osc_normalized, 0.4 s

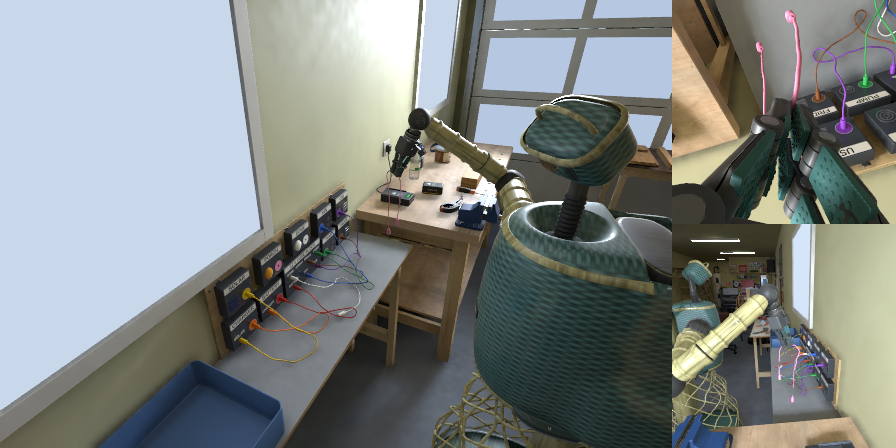R 525 -638 386, 33 2 -94, 64 73 24, 4. Base. Camera 325 843 942, 27 -84 -48, -96 -29 -2

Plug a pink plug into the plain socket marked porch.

[-0.005, -0.007, 0.003, 0.003, 0.001, 0.015, 1.00, 0.000, 0.000, 0.000]
